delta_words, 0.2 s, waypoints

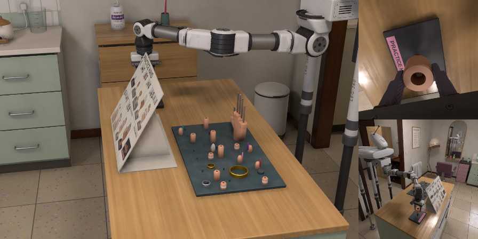R -144 727 1902, 0 100 0, 99 0 17, 48. Base. Camera 825, 0 43 90, 100 0 0

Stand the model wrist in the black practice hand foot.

R down 28 cw 1 close 10 B500500500
